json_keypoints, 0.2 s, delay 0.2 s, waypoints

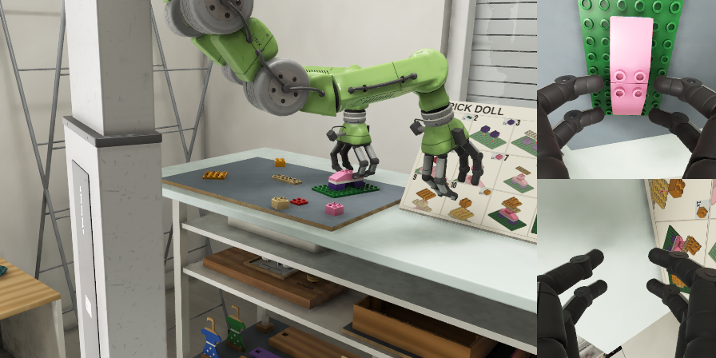R 523 -277 122, 39 -7 -92, 92 -4 40, 44, tips 18 -30 147, 18 30 146, -18 30 146, -18 -30 146. L 565 111 50, 5 2 -100, -5 100 1, 44, tips 19 32 132, 18 -29 132, -18 -30 132, -18 31 133. Base. Camera -381 -1041 416, 49 83 -25, 86 -50 2
{"right": {"points": [476.1, -268.5, 232.4, 494.2, -275.5, 109.7, 552.8, -278.2, 135.1], "thumb": [18.4, -29.9, 146.5], "index": [18.4, 30.0, 146.3], "middle": [-18.4, 30.0, 146.3], "ring": [-18.4, -29.9, 146.3]}, "left": {"points": [558.6, 109.0, 170.0, 563.1, 143.1, 50.7, 566.0, 78.9, 49.7], "thumb": [18.5, 31.5, 131.7], "index": [18.4, -28.7, 131.5], "middle": [-18.4, -30.2, 132.3], "ring": [-18.4, 31.3, 132.7]}, "base": [0.0, 0.0, 0.000]}

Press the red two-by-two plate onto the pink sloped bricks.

{"right": {"points": [476.3, -268.5, 232.5, 493.7, -275.6, 109.7, 552.5, -278.2, 134.9], "index": [18.4, 30.3, 146.3], "middle": [-18.4, 30.3, 146.3], "ring": [-18.4, -30.3, 146.3]}, "left": {"points": [516.8, 111.2, 186.3, 539.3, 154.2, 67.3, 544.1, 62.5, 70.6], "thumb": [18.5, 45.5, 146.7], "index": [18.4, -44.7, 146.5], "middle": [-18.4, -45.2, 146.2], "ring": [-18.4, 44.4, 146.5]}, "base": [-0.4, 0.2, 0.000]}
